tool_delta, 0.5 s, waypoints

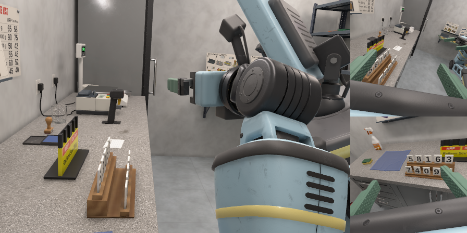R 205 95 1008, -82 29 -49, -50 1 86, 110. L 57 58 554, -30 7 95, 95 -5 30, 110. Base. Camera 439, 2 21 98, 100 -7 0

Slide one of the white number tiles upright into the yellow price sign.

R500501499500500500500 L500501501 B493453537
